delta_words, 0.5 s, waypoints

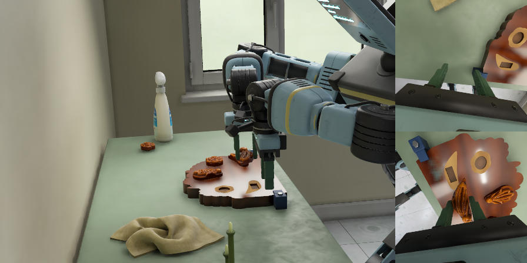R 114 464 1411, 1 100 1, -100 1 0, 37. L 147 460 1202, 1 100 1, 0 -1 100, 60. Base. Camera 568, -1 27 96, 100 5 0

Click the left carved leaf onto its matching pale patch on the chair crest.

R left 5 down 24 near 45 cw 10 close 37 L right 0 B500500500
